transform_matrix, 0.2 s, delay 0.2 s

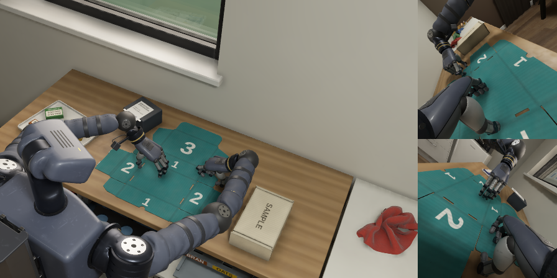R 654 -126 781, 0 14 -99, -6 99 14, 30, tips 16 16 107, 16 77 108, 6 43 74, -10 40 66, -21 39 59. L 557 79 796, 2 0 -100, -13 99 -1, 74, tips 14 -2 124, 21 -91 125, 4 -91 124, -12 -92 122, -28 -94 108. Base. Camera -409 -649 2160, 64 33 -70, 53 -85 8
right matrix: -0.998 -0.060 -0.003 0.654 -0.060 0.989 0.136 -0.126 -0.005 0.136 -0.991 0.781; gripper: 0.030; thumb: 0.016 0.016 0.107; index: 0.016 0.077 0.108; middle: 0.006 0.043 0.074; ring: -0.010 0.040 0.066; little: -0.021 0.039 0.059
left matrix: -0.991 -0.134 0.016 0.557 -0.135 0.991 -0.004 0.079 -0.015 -0.006 -1.000 0.796; gripper: 0.074; thumb: 0.014 -0.002 0.124; index: 0.021 -0.091 0.125; middle: 0.004 -0.091 0.124; ring: -0.012 -0.092 0.122; little: -0.028 -0.094 0.108
base: 0.000 0.000 0.000

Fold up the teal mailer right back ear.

right matrix: -0.998 -0.061 -0.008 0.656 -0.062 0.988 0.140 -0.119 -0.001 0.140 -0.990 0.786; gripper: 0.028; thumb: 0.016 0.018 0.106; index: 0.016 0.077 0.107; little: -0.021 0.039 0.060
left matrix: -0.991 -0.136 -0.002 0.555 -0.136 0.991 0.020 0.083 -0.001 0.020 -1.000 0.777; thumb: 0.016 -0.004 0.124; middle: 0.004 -0.092 0.125; little: -0.027 -0.094 0.108
